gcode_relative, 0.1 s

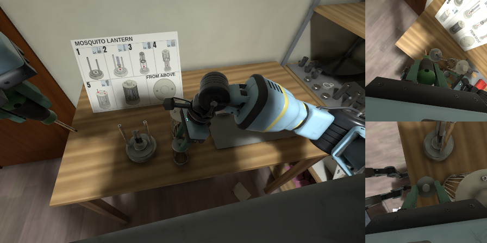R 440 -67 888, 0 38 -93, 100 -2 0, 42. L 403 190 1140, 35 4 -94, 45 -88 14, 32. Base. Head -12 52. Camera 171 -15 1339, 60 -13 -79, -21 -98 0

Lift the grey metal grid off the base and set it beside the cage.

T1 G91 G1 X0.1 Y0.0 Z4.9
T2 G91 G1 X0.0 Y0.0 Z0.0 A0.0 B0.0 C0.0 S0.2
